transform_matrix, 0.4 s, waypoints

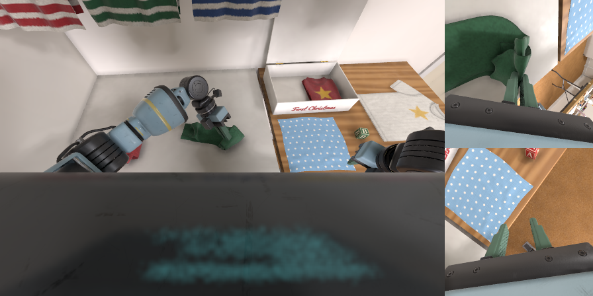R 318 -392 277, 29 -22 -93, -61 -79 0, 40. L 473 -15 189, -31 -49 -81, -46 -67 58, 6. Base. Head 0 62. Camera 136 0 729, 47 0 -88, 0 -100 0
right matrix: 0.734 -0.614 0.291 0.318 -0.572 -0.790 -0.221 -0.392 0.365 -0.004 -0.931 0.277; gripper: 0.040
left matrix: 0.834 -0.457 -0.309 0.473 -0.552 -0.673 -0.493 -0.015 0.017 0.581 -0.814 0.189; gripper: 0.006
base: 0.000 0.000 0.000
head: 0.000 1.081

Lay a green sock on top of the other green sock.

right matrix: 0.734 -0.615 0.290 0.318 -0.574 -0.789 -0.220 -0.392 0.364 -0.005 -0.931 0.278
left matrix: 0.847 -0.366 -0.387 0.475 -0.531 -0.529 -0.662 -0.011 0.038 0.766 -0.642 0.188; gripper: 0.005
